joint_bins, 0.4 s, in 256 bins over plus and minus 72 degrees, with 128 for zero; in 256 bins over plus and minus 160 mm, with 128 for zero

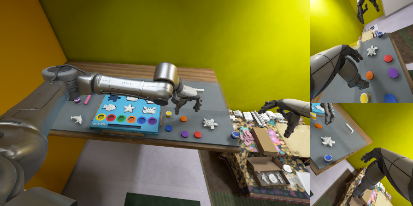R joints 51 87 -66 123 63 -38 33, 578 -350 108, 2 1 -100, 88 48 3, 104, tips 9 -9 133, 26 111 135, 6 112 135, -11 43 71. L joints 64 44 -71 117 54 -56 35, 573 -7 84, 1 -1 -100, -55 83 -1, 76, tips 11 -5 134, 26 -97 136, 7 -97 136, -11 -44 71. Torso joints 670. Base. Head 15 46. Camera 115 20 573, 68 18 -71, 26 -96 0

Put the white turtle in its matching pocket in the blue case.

128 128 128 128 128 128 128 255 128 128 128 128 128 128 128 128 128 128 128 128 127 104 128 123 98 86 184 187 128 128 128 128 128 128 128 128 128 128 128 128 128 128 128 128 128 128
